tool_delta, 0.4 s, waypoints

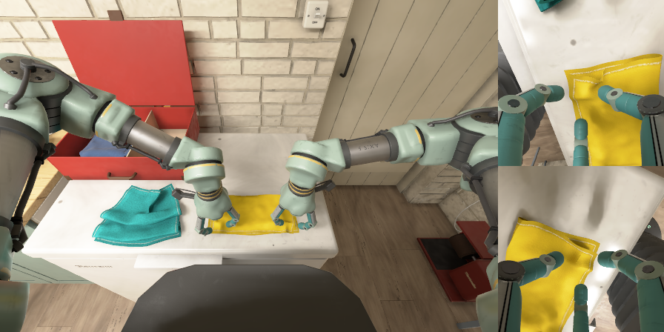R 120 550 292, 0 100 0, -18 0 -98, 46, tips 0 -32 147, 27 15 146, -27 15 147. L -89 556 284, 0 100 0, -34 0 94, 47, tips 0 32 147, 27 -16 146, -27 -16 147. Base. Head 0 48. Camera 600, 0 75 66, 100 0 0

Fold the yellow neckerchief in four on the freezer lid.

R587476425500500500501t500499500i500500500m500500500 L554542437500501531501t500500500i500500500m500500500 B500500500
